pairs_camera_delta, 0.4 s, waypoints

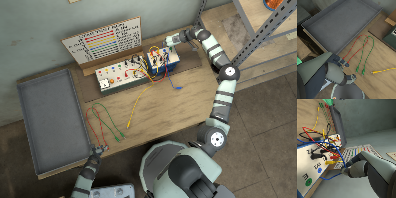R 99 -311 1319, -37 -11 92, -88 35 -31, 0, tips 12 35 105, 14 42 105, 5 37 53, -9 36 47. L -236 252 1232, 56 -34 76, 76 -15 -63, 17, tips 13 -19 104, 13 -60 105, 5 -37 62, -8 -34 56. Base. Camera 2268, 0 -24 -97

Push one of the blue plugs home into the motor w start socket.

R: position x=+0 y=-2 z=-3 thumb thumb_x=+2 thumb_y=+16 thumb_z=-6 index index_x=+3 index_y=-14 index_z=-6 middle middle_x=+0 middle_y=+0 middle_z=+0 ring ring_x=+0 ring_y=-1 ring_z=+0 | L: position x=+0 y=+0 z=+0 grip=+1 thumb thumb_x=+0 thumb_y=+0 thumb_z=+0 index index_x=+0 index_y=+0 index_z=+0 middle middle_x=+0 middle_y=+0 middle_z=+0 ring ring_x=+0 ring_y=+0 ring_z=+0
